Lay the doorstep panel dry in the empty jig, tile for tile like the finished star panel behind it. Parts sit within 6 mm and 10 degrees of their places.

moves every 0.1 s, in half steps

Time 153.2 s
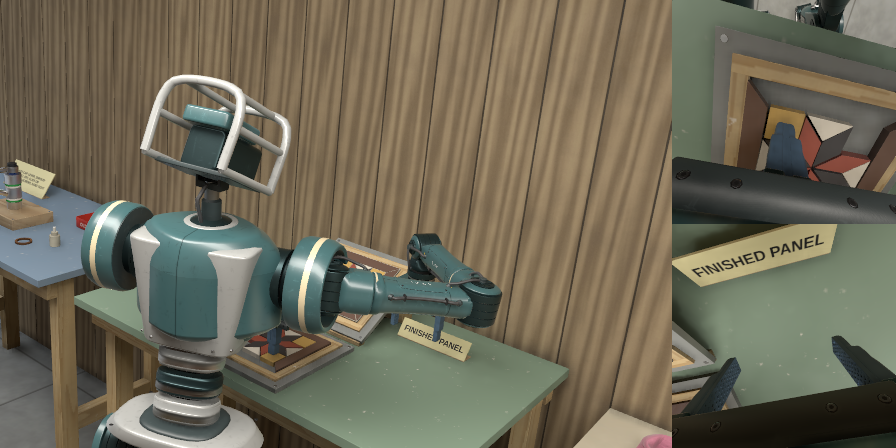C518 R566704679500600500579500438110e584651605 L483719664500600501422499562000e415666697

L500512500
L502506501500502500500
L503502502
L503502502
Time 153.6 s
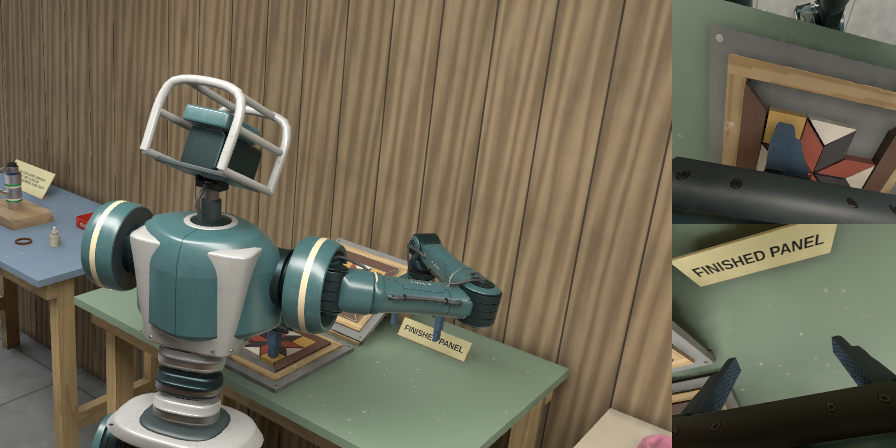C518 R566704679500600500579500438110e584651605 L483720664499600501422499563000e415666697

L503502502
L503498502
L502494501
L500482500
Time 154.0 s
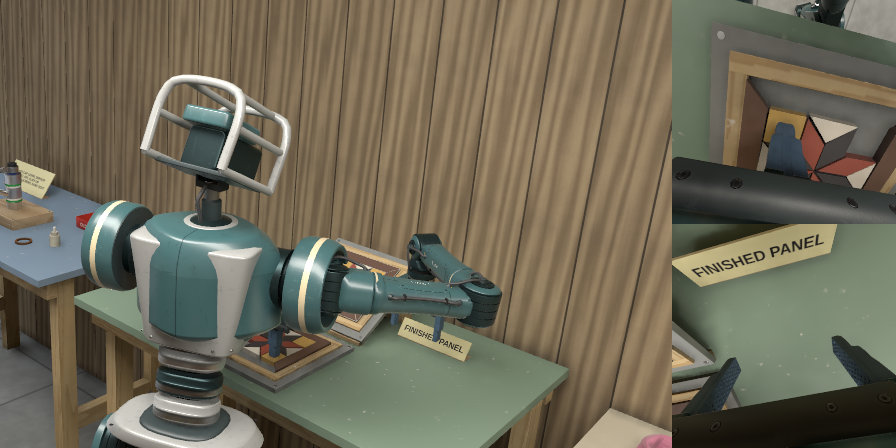C518 R566704679500600500579500438110e584651605 L483720665499600501422499563000e416666697

L500474500
L500480500
hold
hold
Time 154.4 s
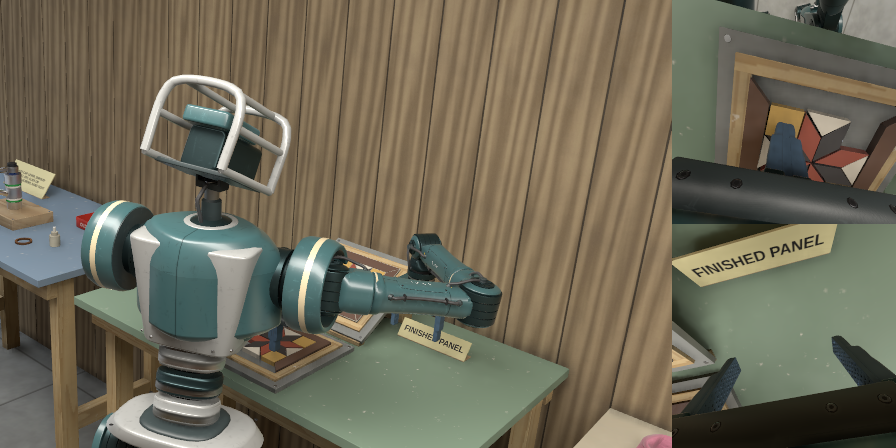C518 R566704679500600500579500438110e584651605 L483716665500600501422499563000e416664698

hold
L488500506
L472500513
L453500522500502500500
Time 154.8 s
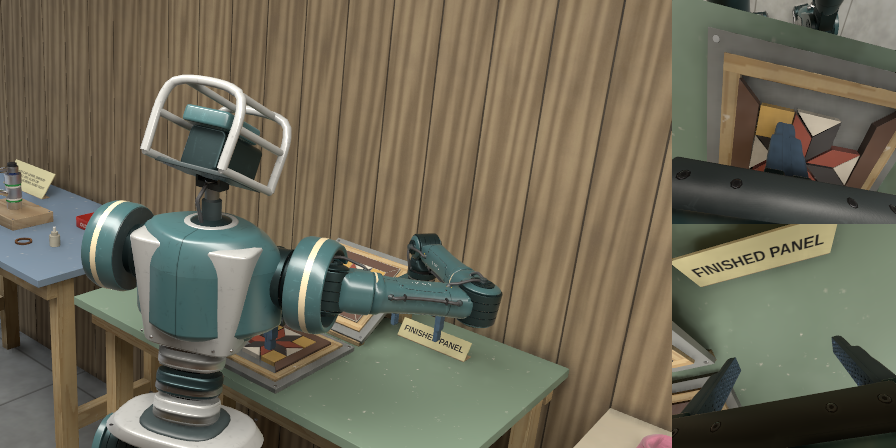C518 R566704679500600500579500438110e584651605 L479716667500600501422499563000e413664698

L445502525
L456502521500502500500
L473504512500502500500
L488502506
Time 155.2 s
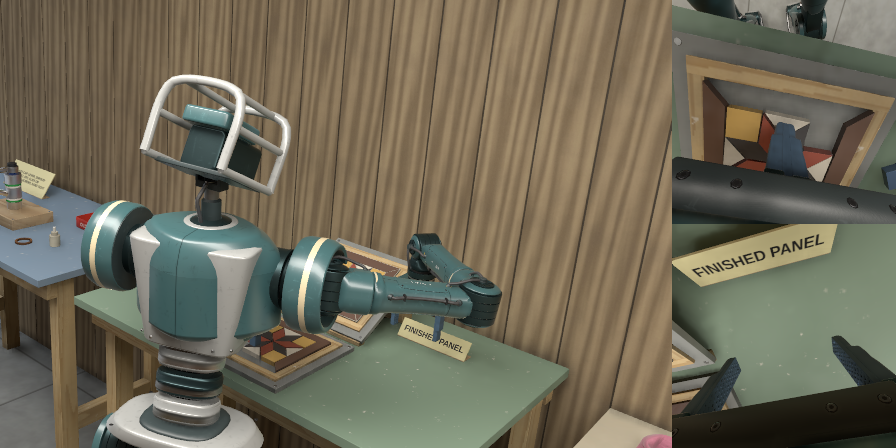C518 R566704679500600500579500438110e584651605 L471716670500600501424499564000e402664700

hold
L500500500
hold
L500502500
L500512500
L500520500
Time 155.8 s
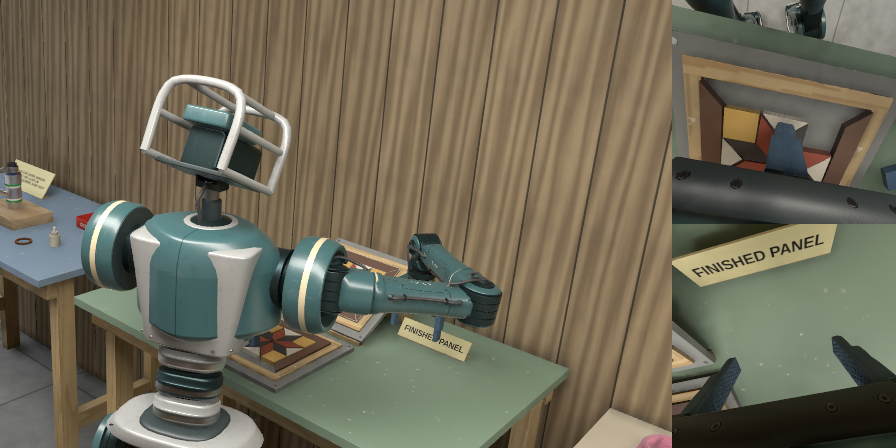C518 R566704679500600500579500438110e584651605 L471717671500600501424499564000e401664700

L500520500
L500512500
L502506501500498500500
hold
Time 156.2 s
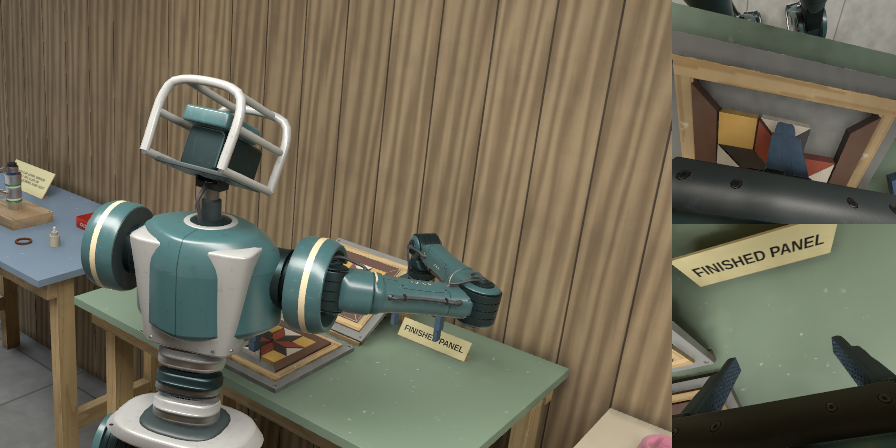C518 R566704679500600500579500438110e584651605 L471720671500600501423499564000e401665699

L503502500500496500500
L504502501
L503500500
L502494501
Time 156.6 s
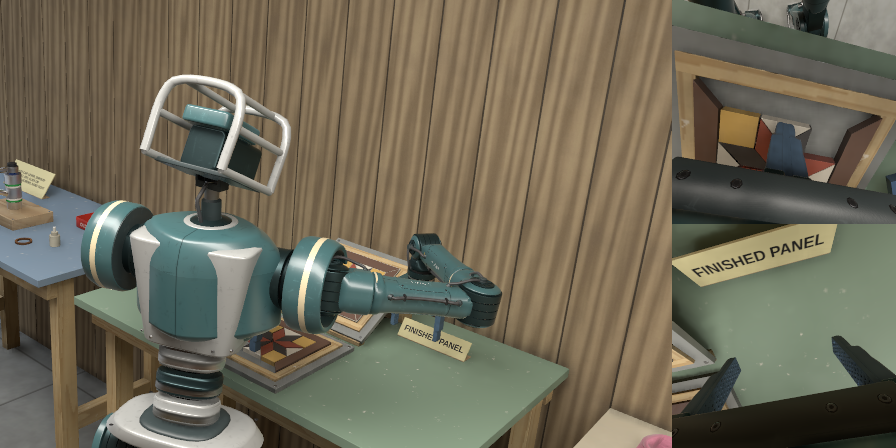C518 R566704679500600500579500438110e584651605 L471720671500600501422499563000e402666699

L500482500
L500474500
L500480500
hold
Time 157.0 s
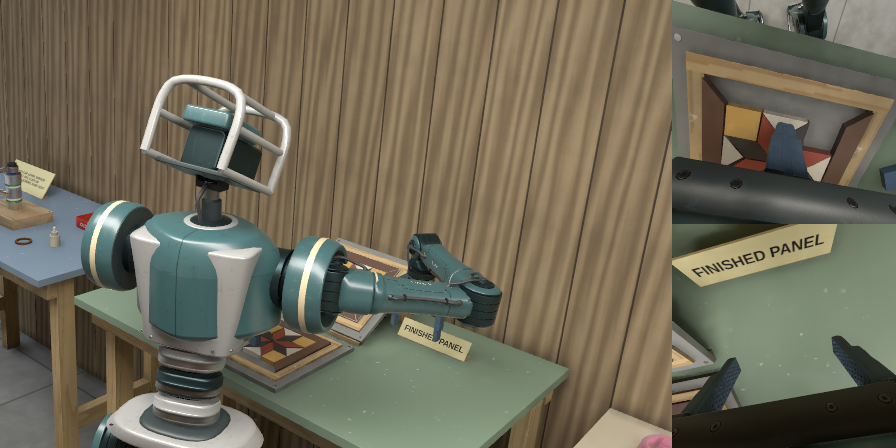C518 R566704679500600500579500438110e584651605 L471716671500600501422499563000e402664700

hold
hold
L494492508500500500540
L484482523500500500540
L466482550500498500540
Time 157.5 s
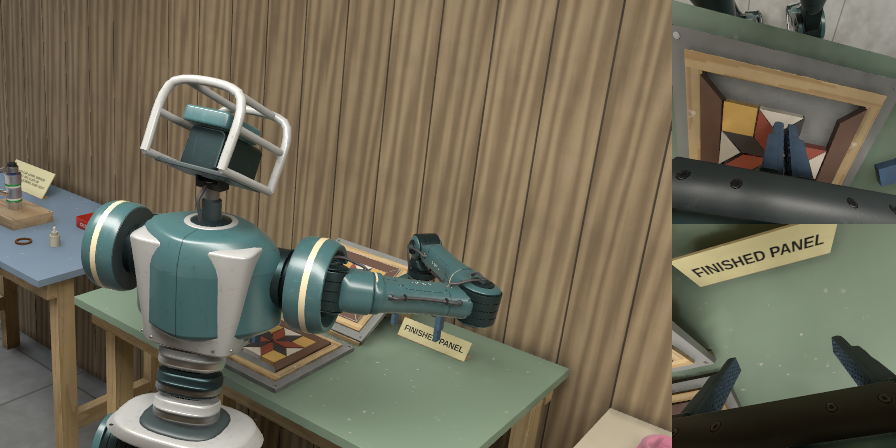C518 R566704679500600500579500438110e584651605 L470714673500600501422499563008e400662700

L449488575500498500540
L439494592
L435496596
L434500598
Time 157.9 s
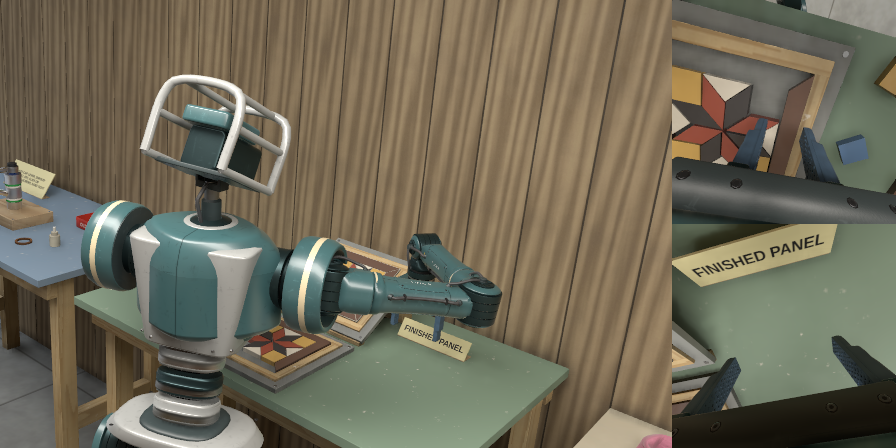C518 R566704679500600500579500438110e584651605 L458712691500600500422500562044e383658699

L434500598
L434500598
L434500598
L434500598
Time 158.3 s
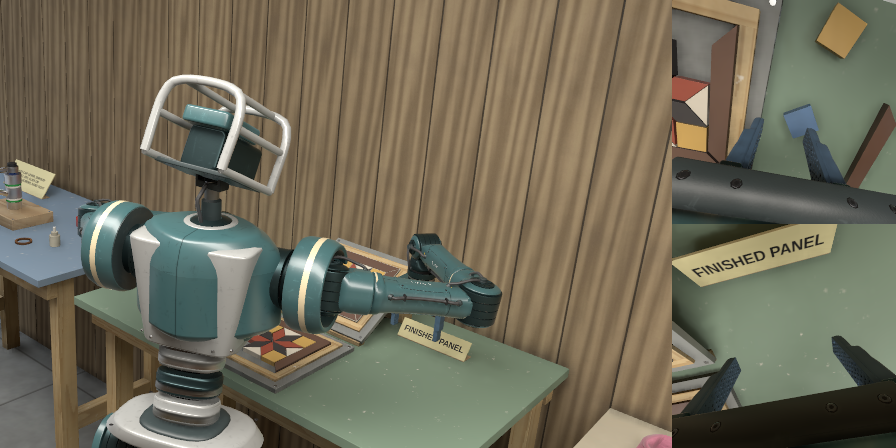C518 R566704679500600500579500438110e584651605 L443712713500600500422500562048e370655696

L434500598
L437502598
L436506595
L445512581
